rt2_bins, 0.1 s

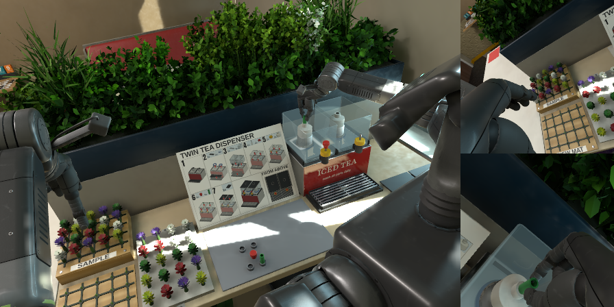R 648 -331 1085, 5 0 -100, 99 -12 5, 1, tips 15 36 124, 16 58 126, 7 45 63, -10 43 56, -22 42 51. L 378 464 1313, 0 0 -100, -100 0 0, 96, tips 15 12 123, 21 -106 124, 4 -106 125, -13 -107 122, -28 -104 102. Base. Camera -143 393 1670, 74 -36 -56, -51 -85 -13

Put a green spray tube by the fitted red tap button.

0 128 128 128 128 128 128 255 128 128 128 128 128 128 128 128 128 128 128 128 128 128 128 128 128 128 128 128 128 0 128 128 128 128 128 128 128 128 128 128 128 128 128 128 128 128 128 128
